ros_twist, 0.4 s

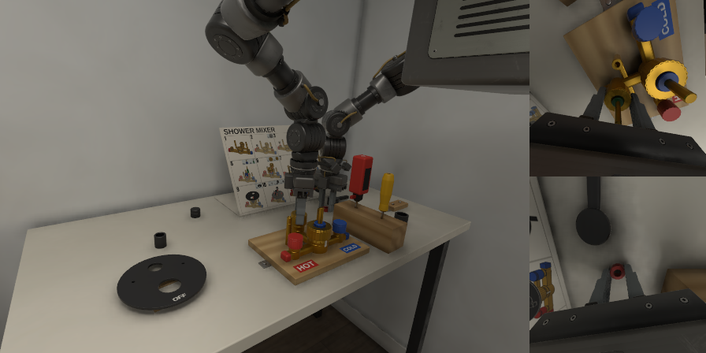R 551 -188 16, 0 0 -100, -96 -27 0, 25. L 438 36 77, 0 1 -100, -80 60 1, 42. Base. Camera -74 506 386, 79 -54 -29, -56 -83 4

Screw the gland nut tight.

right_twist: {linear: {x: 0.000, y: 0.000, z: 0.000}, angular: {x: 0.00, y: 0.00, z: 0.00}}
right_gripper: {position: 0.020}
left_twist: {linear: {x: 0.000, y: 0.000, z: -0.002}, angular: {x: 0.00, y: 0.00, z: -1.55}}
left_gripper: {position: 0.052}
cmd_vel: {linear: {x: 0.000, y: 0.000}, angular: {z: 0.000}}
